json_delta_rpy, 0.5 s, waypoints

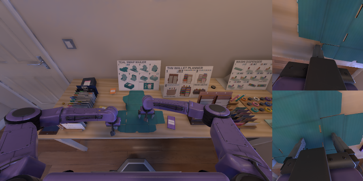R 470 -79 15, 0 0 -100, 0 -100 0, 94. L 384 155 12, 0 0 -100, 1 -100 0, 0. Base. Head 0 48. Camera 125 0 713, 67 0 -74, 0 -100 0

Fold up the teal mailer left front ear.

{"right": {"position": {"x": 0.9, "y": -0.1, "z": -9.0}, "rotation": {"roll": 0.0, "pitch": 0.2, "yaw": 0.1}}, "left": {"position": {"x": 1.9, "y": -12.1, "z": 3.9}, "rotation": {"roll": -0.2, "pitch": 0.2, "yaw": -0.1}}, "head": {"pan": -0.1, "tilt": -0.1}}
